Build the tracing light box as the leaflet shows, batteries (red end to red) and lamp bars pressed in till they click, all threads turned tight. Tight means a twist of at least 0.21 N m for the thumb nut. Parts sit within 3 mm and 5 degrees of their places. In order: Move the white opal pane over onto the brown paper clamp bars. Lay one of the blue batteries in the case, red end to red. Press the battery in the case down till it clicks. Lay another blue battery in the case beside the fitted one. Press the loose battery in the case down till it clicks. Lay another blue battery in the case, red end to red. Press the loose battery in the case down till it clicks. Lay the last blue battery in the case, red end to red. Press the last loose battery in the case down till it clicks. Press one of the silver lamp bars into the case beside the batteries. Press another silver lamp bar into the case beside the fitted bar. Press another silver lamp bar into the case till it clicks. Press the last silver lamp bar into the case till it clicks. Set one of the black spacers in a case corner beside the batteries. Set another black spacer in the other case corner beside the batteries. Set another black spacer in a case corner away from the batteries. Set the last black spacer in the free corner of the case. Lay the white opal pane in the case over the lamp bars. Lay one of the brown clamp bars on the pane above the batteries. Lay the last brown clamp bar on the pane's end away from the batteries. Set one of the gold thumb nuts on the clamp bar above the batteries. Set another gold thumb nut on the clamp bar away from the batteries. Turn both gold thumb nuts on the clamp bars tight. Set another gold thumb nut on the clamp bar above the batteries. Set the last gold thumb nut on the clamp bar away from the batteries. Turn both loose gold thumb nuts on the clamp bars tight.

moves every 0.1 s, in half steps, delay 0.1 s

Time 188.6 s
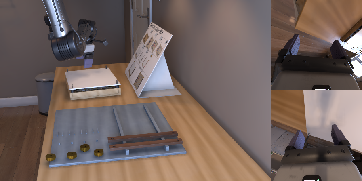C518 R435603681483596524551529419082e435564589 L392603757520594472555466424094e380489811

R537502389494506499500
R536502392494506499497
R535502390493508498500
R534502389493508498496
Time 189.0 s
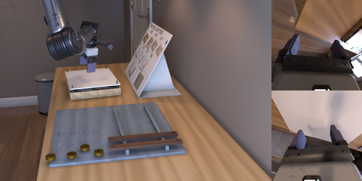C518 R443603658485597521547525415075e437557568 L392603757520594472555466424094e380489811

R535502390494508499500
R538502390496506498497
R537502389493506498500
R534500389493508498497e502430422
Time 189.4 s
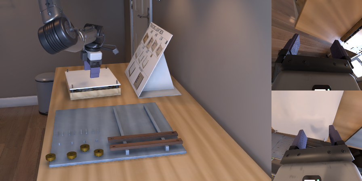C518 R450604634487598518542521412068e436546548 L392603757520594472555466424094e380489811

R536500392495508497500
R538502390495506497496
R535502390494506499500
R535500390494508499497
